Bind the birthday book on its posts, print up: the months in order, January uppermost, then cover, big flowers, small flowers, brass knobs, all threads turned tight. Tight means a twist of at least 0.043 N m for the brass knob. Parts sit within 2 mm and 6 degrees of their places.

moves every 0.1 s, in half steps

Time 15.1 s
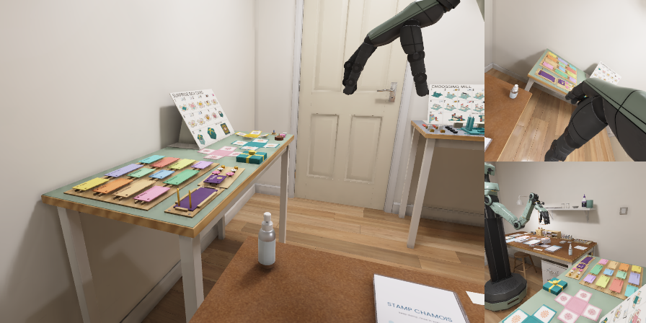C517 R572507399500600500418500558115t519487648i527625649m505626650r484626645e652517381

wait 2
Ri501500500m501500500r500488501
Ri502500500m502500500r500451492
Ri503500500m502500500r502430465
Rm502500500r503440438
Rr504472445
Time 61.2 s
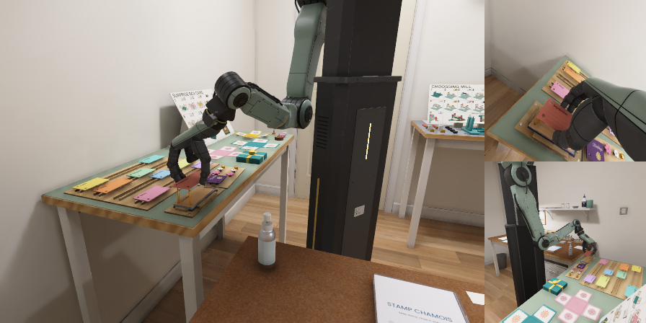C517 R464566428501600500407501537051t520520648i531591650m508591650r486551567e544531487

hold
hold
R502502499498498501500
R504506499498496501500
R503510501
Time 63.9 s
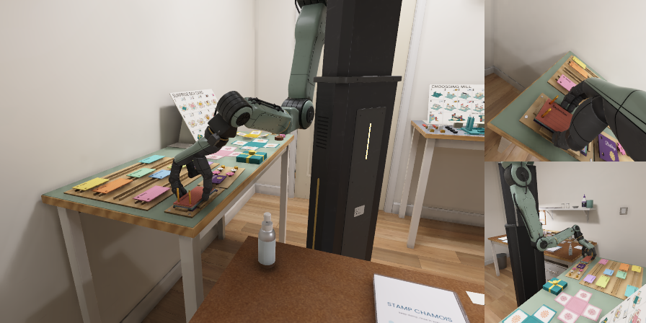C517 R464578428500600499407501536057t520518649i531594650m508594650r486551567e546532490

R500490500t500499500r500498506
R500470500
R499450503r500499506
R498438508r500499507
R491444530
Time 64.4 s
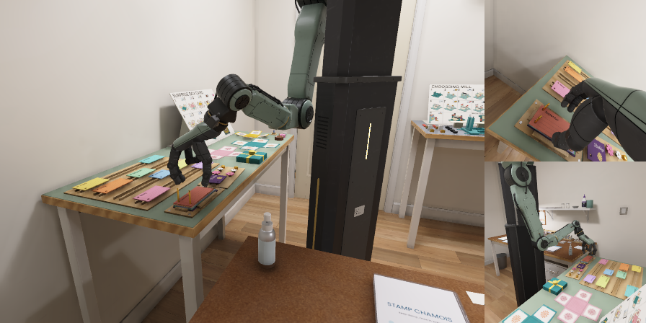C517 R464568429500600498407501536059t519517648i531595650m508595650r486549575e545532489

R481464564r500499504
R472486590
R469498601r500500501
R469504604501502502500
R469506604
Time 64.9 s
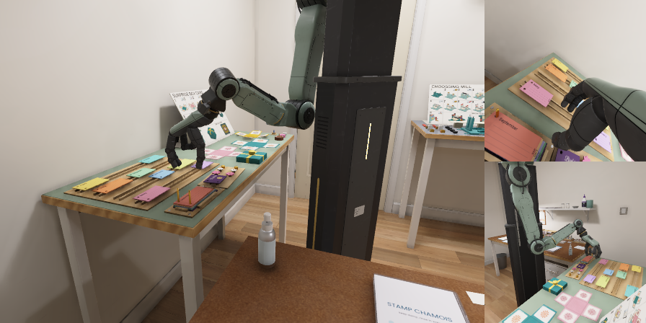C517 R456563455500600498407501536059t519517648i531595650m508595650r487548580e548534499

R467504605
R467504605503502501500
R468504602
R468504602
R469504604
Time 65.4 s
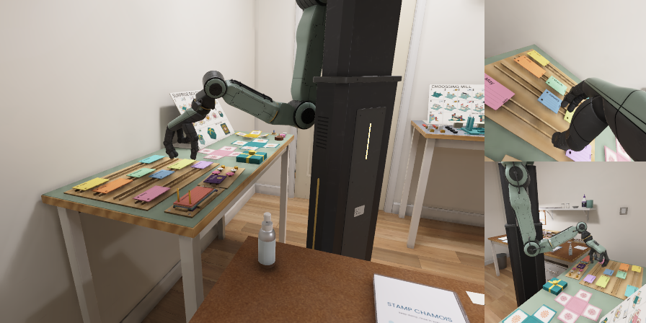C517 R446564484501600499407501537059t519517648i531595650m508595650r487548580e552535506

R469506604
R470512598502502499500
R472524587
R480534562
R490540531
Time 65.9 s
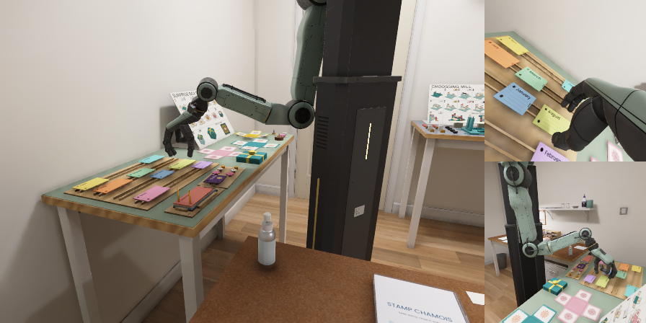C517 R439571507502600499407502537059t519517648i531595650m508595650r487548580e551534509

R498532508
R502516499
R501504497501500502500
hold
R500500500
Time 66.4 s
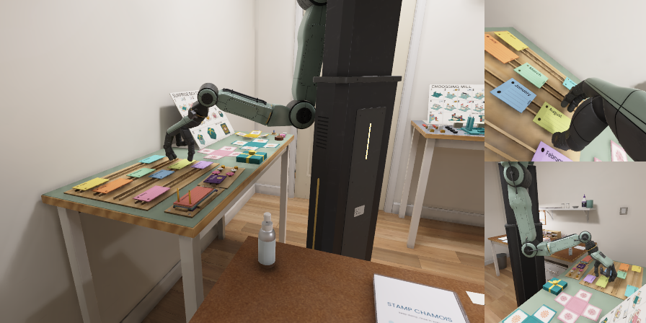C517 R439574507501600500407501537059t519517648i531595650m508595650r487548580e552535509

R500506500
R500520500
R500530500
R500526500
R500518500
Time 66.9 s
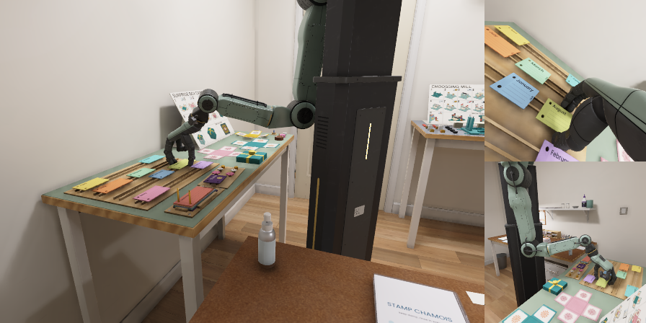C517 R439579507501600500407501537058t519517648i531594650m508594650r487548580e553535509

hold
Ri500501500m500501500
R500504500500500500500i500501500
Rm500501500
hold
Rt500504500i500497500m500497500
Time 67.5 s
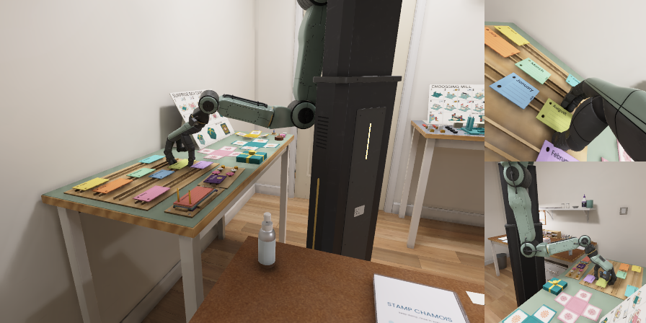C517 R439580507500600500407500537058t519517648i531594650m508595650r487548580e554535509

Rt500505500i500495500m500496500
Rt500505500m500495500
Rt500505500i500495500m500495500
Rt500501500i500499500m500499500
Rt500505500i500498500m500499500r500500499
Rt500509499i499496499m500497499r500500496
Rt501511499m500496499
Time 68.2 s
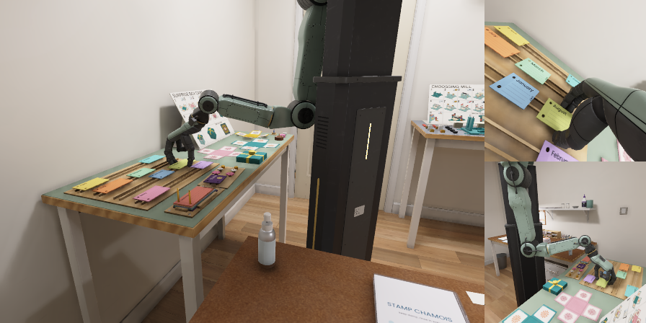C517 R439580507500600500407500537053t519519649i531591650m508591650r487548578e553535509

R501494502t501512499i499494500m500495499r500500496
R500476500i500495500r500500497
R502456492m500495499r500500497
R505442479t500510499i500494499r500501497
R513446459
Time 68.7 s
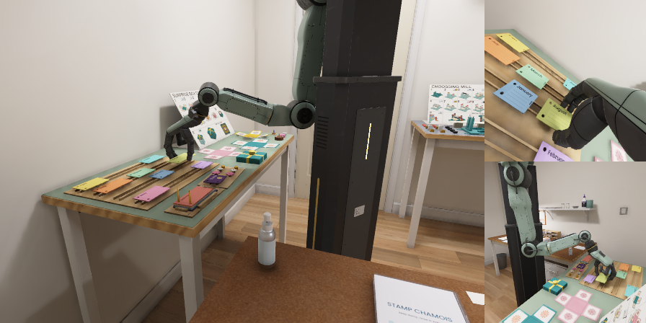C517 R440573506500600500407500537051t520521649i531591650m508591650r487549573e552535509

R520464430r500501497
R525482413
R528490406t501511498r500501497
R530496402
R530496402
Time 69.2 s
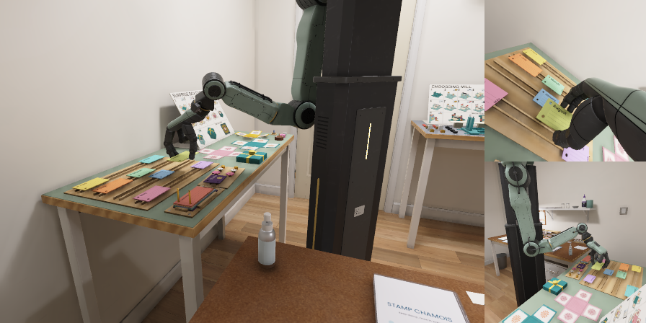C517 R447565482500600500407500538051t519520649i531591650m508591650r486550569e552535506

R528496403r500501499
R528496403
R528496403
R530496402
R530494402
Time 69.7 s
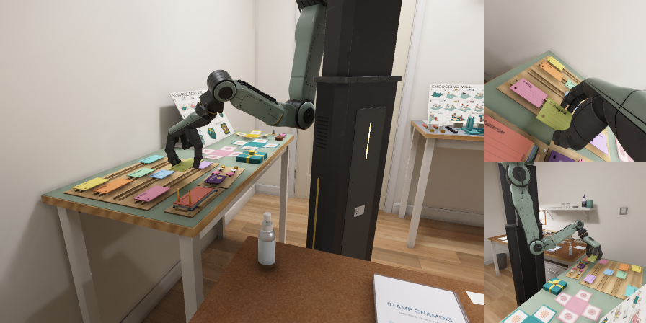C517 R454564457500600500407500538051t519520649i531591650m508591650r486551568e548534499

R529494405
R526496407
R526498410
R520504430
R512518460
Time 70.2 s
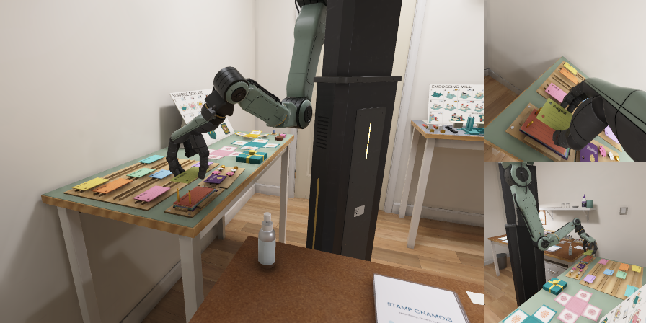C517 R463564430500600500407500538051t519520649i531591650m508591650r486551568e544531488

R504522485
hold
R501502502
hold
hold
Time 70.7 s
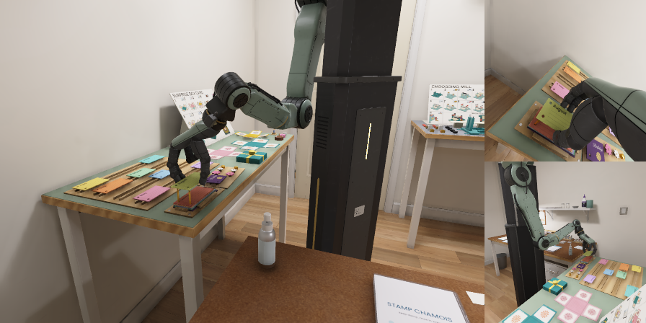C517 R463567428500600500407501537051t519520649i531591650m508591650r486551568e544531487

R503502501
R504504499
R504508499
R502512499t502511499
R500514500
